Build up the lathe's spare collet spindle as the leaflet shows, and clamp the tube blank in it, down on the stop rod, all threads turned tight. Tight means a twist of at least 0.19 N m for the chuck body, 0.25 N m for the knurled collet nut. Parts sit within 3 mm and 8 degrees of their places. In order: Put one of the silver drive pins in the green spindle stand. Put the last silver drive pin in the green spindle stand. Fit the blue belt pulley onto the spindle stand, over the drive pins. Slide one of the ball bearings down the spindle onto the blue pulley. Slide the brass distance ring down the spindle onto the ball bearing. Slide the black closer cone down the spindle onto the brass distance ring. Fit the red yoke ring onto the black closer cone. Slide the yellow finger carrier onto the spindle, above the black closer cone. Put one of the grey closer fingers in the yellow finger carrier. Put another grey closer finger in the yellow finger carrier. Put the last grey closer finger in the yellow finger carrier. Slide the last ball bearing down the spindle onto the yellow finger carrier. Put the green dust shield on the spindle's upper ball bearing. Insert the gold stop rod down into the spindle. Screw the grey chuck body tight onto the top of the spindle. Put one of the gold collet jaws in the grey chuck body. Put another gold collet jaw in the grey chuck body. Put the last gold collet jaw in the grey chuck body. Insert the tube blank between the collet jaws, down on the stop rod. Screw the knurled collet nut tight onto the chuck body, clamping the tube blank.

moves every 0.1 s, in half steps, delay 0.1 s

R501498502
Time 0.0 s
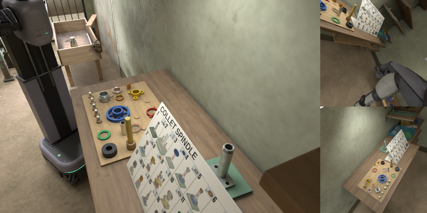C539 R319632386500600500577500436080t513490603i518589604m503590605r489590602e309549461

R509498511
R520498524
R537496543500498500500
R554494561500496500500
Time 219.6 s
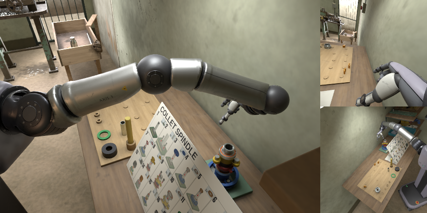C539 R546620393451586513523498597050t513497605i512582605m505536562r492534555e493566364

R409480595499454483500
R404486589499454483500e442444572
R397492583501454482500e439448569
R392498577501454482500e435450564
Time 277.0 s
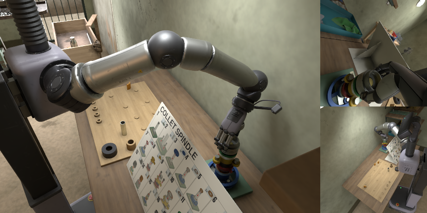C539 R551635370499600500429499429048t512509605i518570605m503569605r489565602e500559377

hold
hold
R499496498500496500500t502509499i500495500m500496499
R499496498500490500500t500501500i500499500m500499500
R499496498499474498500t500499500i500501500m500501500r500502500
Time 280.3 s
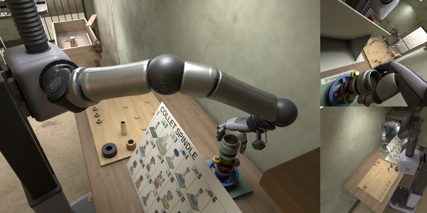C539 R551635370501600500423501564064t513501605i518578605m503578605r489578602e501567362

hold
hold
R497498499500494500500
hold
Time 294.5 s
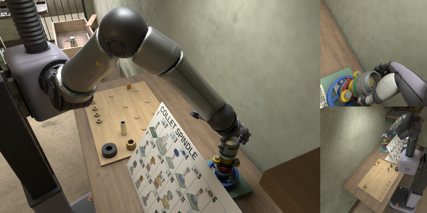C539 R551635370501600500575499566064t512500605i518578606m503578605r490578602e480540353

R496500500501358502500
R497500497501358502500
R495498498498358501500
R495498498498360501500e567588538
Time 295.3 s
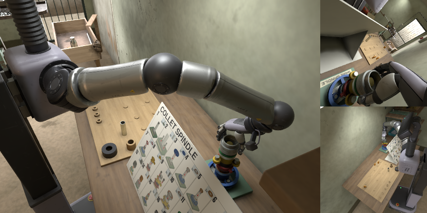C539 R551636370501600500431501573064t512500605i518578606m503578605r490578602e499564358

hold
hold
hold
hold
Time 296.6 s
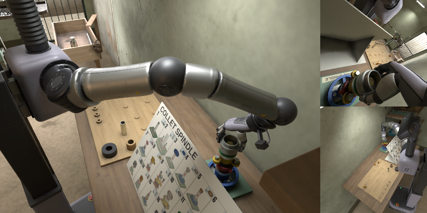C539 R551636370500600500429500570052t511506604i518572605m503570605r490569602e501567360

R496498502502646499500t502513499i499493499m500497499e434414444
R496498502503648501500t503519498i500490499m500495499
R495498502501648502500e434414490
R495496502501648502500t503520498i500490499m501494499r500497500e440416513
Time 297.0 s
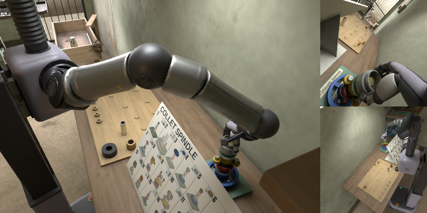C539 R551636370501600500499500600050t511507604i518570605m503569605r490567602e491554350

R495496502500648500500
R495496502500648500500t505519498r500498500
R495498502500648500500
R495498502500648500500
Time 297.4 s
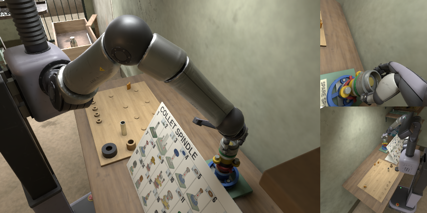C539 R551636370501600500573500568049t510507604i518569605m503568605r490564602e482541352

R495496502498648501500
R495496504498648501500e511474618
R498496505499646498500
R499496507499646498500
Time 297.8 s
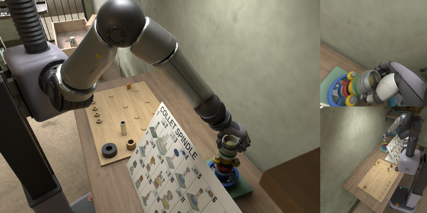C539 R551636369500600500600500492049t511507604i518570605m503569605r490564602e479536361

R499498507499646498500
R498498505500646500500
R498498505501646502500t505519498m500495499e550548548
R499498507501646502500
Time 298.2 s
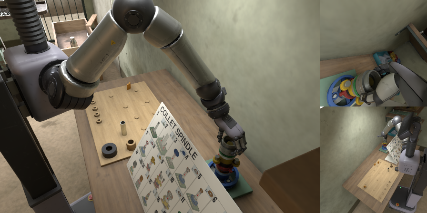C539 R551636369501600500563499422049t511507604i518570605m503568605r490564602e484538377

R499498507501646502500
R501498506500646500500
R501498506500646500500e561594475
R500498504500638500500e557596455
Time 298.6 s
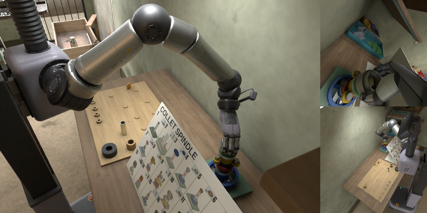C539 R550636370500600500486500401049t512507604i518570605m503568605r490564602e493548382

R501498502501602502500
hold
hold
hold
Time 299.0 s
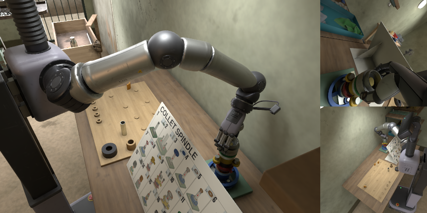C539 R551636370499600500431499428049t512508604i518571605m503569605r490564602e500560377

R500496500499502498500
hold
hold
hold
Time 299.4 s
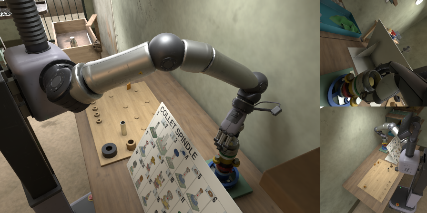C539 R551636370499600500428499430049t513508604i518571605m503569605r490564602e501561376

R499498498500496500500t501509500i499494500m500497500
R499498498500488500500t500501500i500500501m500499500
R499498498500472500500t500499500i500502500m500502500r500502500
R500498500500452500500t500498500i501503500m500503500r500503500
R498498501500420500500t500497500i500504500m500504500r500505500
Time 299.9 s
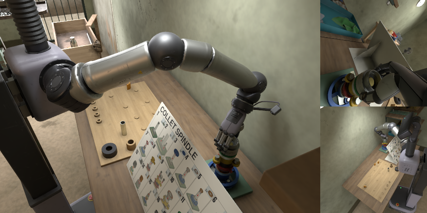C539 R551636370499600500432499426052t512507604i518573605m502570605r490564602e500560376

R498498501500390500500t500493500i500506500m501507500r500511500
R496496502500370500500i500504500r500511500
R497496503500360500500t500496500i500501500
R497496503500358500500t500499500m500501500e446434456
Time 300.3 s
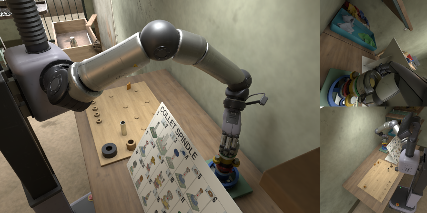C539 R551636370499600500479499402064t513501604i518578605m503577605r490574602e496551374

R497498503500358500500t500501500
R496498502500358500500
R495498504500358500500e445460437
R495500504500356500500e452464460
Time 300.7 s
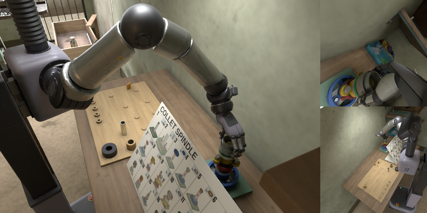C539 R551636370500600499555499416065t513500604i518578605m503578605r490578602e487541366

R495498504500356500500
R495498504501358502500
R495498502501358502500
R496500500500358500500
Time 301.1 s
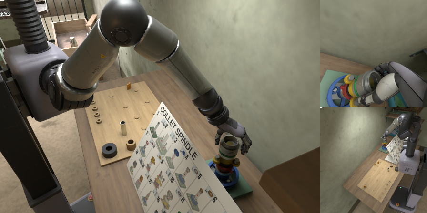C539 R551636370500600499598499482064t513501604i518578605m503578605r490578602e480537359

R496500500500358500500
R496500502500358500500
R496500502501358502500
R496500500501356502500
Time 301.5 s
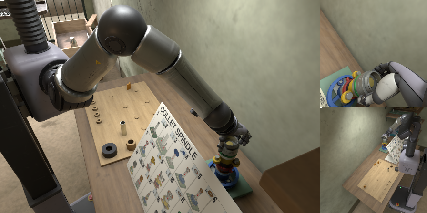C539 R551636370501600499581499558064t513501604i518578605m503578605r490578602e481540354

R495500498501358502500
R495498498500358500500
R495498498498358501500e565586519
R496498500498358501500
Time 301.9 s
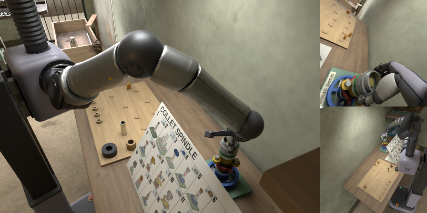C539 R551636370501600500514500599064t513501604i518578605m503578605r490578602e489551351

R496498500499358503500
R496498500501360502500
R496498500501366502500
R496498502501404502500
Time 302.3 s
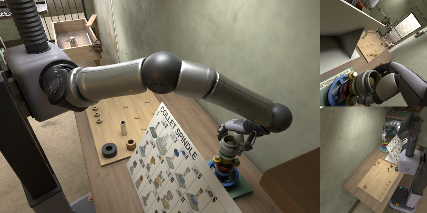C539 R551636370501600500439501579064t513501604i518578605m503578605r490578602e499565358

R497498503501446502500
hold
hold
hold
